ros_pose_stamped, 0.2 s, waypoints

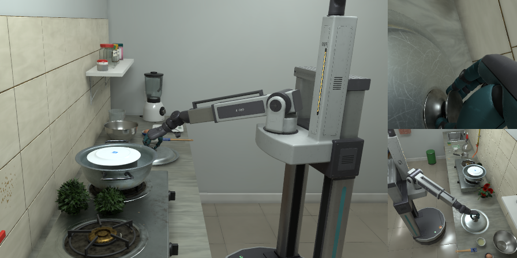R 569 -506 60, 17 -41 -90, 98 20 9, 36, tips 16 25 121, 21 75 123, 4 79 123, -12 72 120, -27 74 107. Base. Camera 920 1499 756, -27 -92 -28, -96 28 3
pose: {position: {x: 0.5687, y: -0.5064, z: 0.0600}, orientation: {x: 0.623, y: 0.749, z: -0.108, w: 0.200}}
gripper: {position: 0.0363}
thumb: {thumb_x: 0.0159, thumb_y: 0.0253, thumb_z: 0.1213}
index: {index_x: 0.0212, index_y: 0.0748, index_z: 0.1229}
middle: {middle_x: 0.0037, middle_y: 0.0786, middle_z: 0.1229}
ring: {ring_x: -0.0123, ring_y: 0.0721, ring_z: 0.1197}
little: {little_x: -0.0273, little_y: 0.0737, little_z: 0.1074}
base: {forward: 0.0000, left: 0.0000, turn_left: 0.000}

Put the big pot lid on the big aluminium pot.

pose: {position: {x: 0.5688, y: -0.5047, z: 0.0768}, orientation: {x: 0.623, y: 0.749, z: -0.108, w: 0.200}}
gripper: {position: 0.0208}
thumb: {thumb_x: 0.0149, thumb_y: 0.0353, thumb_z: 0.1183}
index: {index_x: 0.0202, index_y: 0.0689, index_z: 0.1221}
middle: {middle_x: 0.0046, middle_y: 0.0725, middle_z: 0.1210}
ring: {ring_x: -0.0123, ring_y: 0.0722, ring_z: 0.1197}
little: {little_x: -0.0272, little_y: 0.0744, little_z: 0.1074}
base: {forward: -0.0001, left: 0.0001, turn_left: 0.000}
